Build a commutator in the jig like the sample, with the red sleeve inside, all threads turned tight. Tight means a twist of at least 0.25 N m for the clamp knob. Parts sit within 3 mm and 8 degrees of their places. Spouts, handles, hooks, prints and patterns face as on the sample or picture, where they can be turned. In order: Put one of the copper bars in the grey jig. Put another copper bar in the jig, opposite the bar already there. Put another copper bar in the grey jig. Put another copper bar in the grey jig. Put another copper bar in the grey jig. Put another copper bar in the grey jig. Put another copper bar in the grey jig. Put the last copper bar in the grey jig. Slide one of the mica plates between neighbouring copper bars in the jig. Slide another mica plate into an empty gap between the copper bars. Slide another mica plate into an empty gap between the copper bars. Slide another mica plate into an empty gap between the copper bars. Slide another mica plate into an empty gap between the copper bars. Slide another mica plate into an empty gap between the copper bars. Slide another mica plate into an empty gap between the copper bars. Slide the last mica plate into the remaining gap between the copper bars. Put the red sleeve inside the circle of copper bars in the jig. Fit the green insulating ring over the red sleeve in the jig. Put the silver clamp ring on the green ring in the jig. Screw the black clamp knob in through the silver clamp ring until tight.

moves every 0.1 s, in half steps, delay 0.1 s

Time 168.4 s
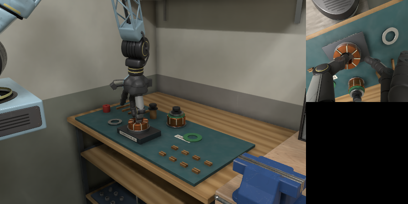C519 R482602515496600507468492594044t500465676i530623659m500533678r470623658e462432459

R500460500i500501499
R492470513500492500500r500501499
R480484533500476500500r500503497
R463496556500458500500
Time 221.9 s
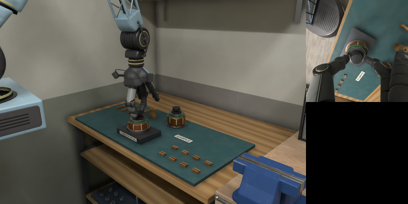C519 R484594509500600500519500598042t500466676i530616665m500532678r470624657e451425461

R500500502500382502500e544512449
R500498498500386502500i500505496
R500498498502388500500i500505496
R498500500502390500500i500505496
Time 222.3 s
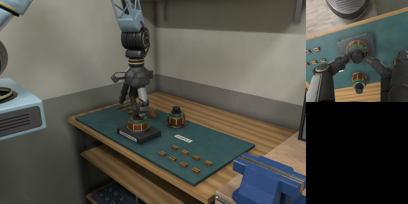C519 R484594509500600500441500581042t500466676i530620661m500532678r470624657e459427452

R500500500500390500500i500505496
R500500500500390500500
R500500500500392500500
R500500500500402500500
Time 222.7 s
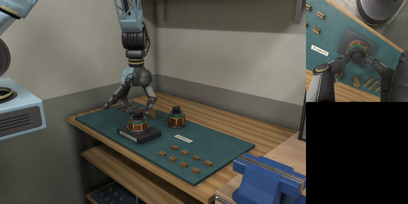C519 R484594509500600500401500515042t500466676i530623658m500532678r470624657e466431444

R500500500500416502500i500502498
R500500500502440502500
R500500498502470500500
hold
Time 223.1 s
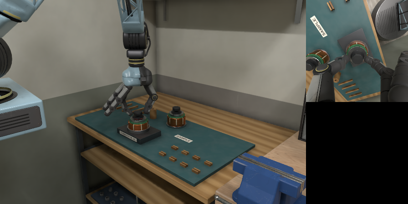C519 R484594509499600500404499472042t500466676i530623659m500532678r470624657e471434439

Ri500503497
hold
R500500500t500502500i500502498m500499500
Rt500505500m500496500
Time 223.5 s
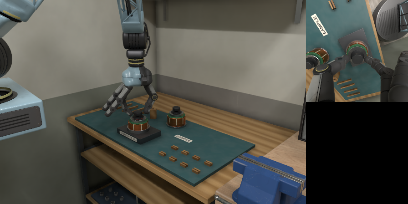C519 R484594509500600500404500471042t500466676i530622659m500532678r470624657e471434438

hold
Rt500505500m500496500
Rt500505500m500496500
Rt500505500m500496500
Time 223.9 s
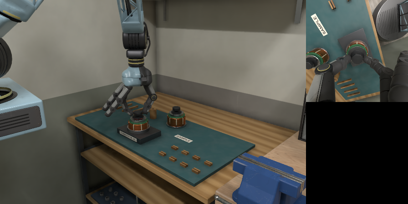C519 R484594509500600500404500472032t500472676i530622660m500528678r470624657e471434438

Rt500501500m500500501
Rt500509497i500501499m500486496r500497502
Rt500519492i500498502m500471488r500494505
Rt500526489i500494505m500460481r500493506
R500500500500506500500i500492506m500462482r500492506
R500498500498528500500t500526490i500491506m500461482r500492506
